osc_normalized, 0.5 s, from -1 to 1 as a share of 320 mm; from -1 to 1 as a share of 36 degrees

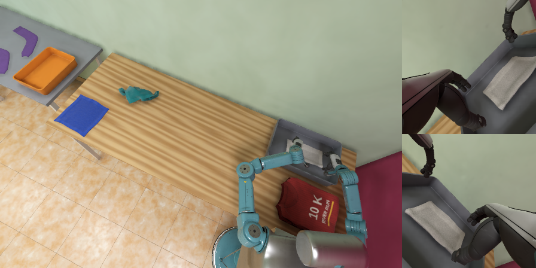R 687 -109 168, 21 3 -98, 97 12 21, 75, tips 15 1 124, 21 92 125, 4 92 125. L 688 99 167, 20 -3 -98, -97 11 -20, 74, tips 15 -2 124, 21 -91 126, 4 -91 125. Base. Camera -17 518 1296, 43 11 -90, 40 -91 8

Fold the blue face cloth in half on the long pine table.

[0.000, 0.000, 0.000, 0.000, 0.000, 0.000, -0.58, 0.000, 0.000, 0.000, 0.000, 0.000, 0.000, 0.000, 0.000, 0.000, 0.000, 0.000, 0.000, 0.000, 0.000, 0.000, -0.56, 0.000, 0.000, 0.000, 0.000, 0.000, 0.000, 0.000, 0.000, 0.000, -0.050, 0.324, -0.003]
